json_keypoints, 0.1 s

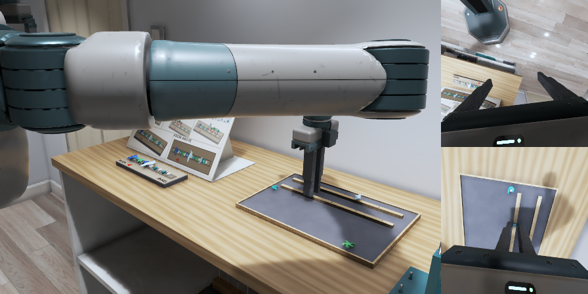R 575 -512 32, 0 0 -100, 91 -42 0, 19. L 503 285 303, 0 0 -100, 0 100 0, 128. Base. Camera -302 -592 456, 88 32 -34, 34 -94 -1
{"right": {"points": [574.8, -511.8, 152.4, 557.2, -503.7, 32.4, 592.6, -520.1, 32.4]}, "left": {"points": [502.8, 284.5, 422.9, 502.5, 358.6, 303.0, 502.5, 210.6, 302.8]}, "base": [0.0, 0.0, 0.000]}

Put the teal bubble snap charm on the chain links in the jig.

{"right": {"points": [574.8, -511.9, 152.3, 565.8, -507.8, 32.3, 584.0, -516.2, 32.4]}, "left": {"points": [502.7, 284.3, 422.9, 502.6, 358.4, 303.0, 502.5, 210.4, 302.9]}, "base": [0.1, 0.0, 0.000]}
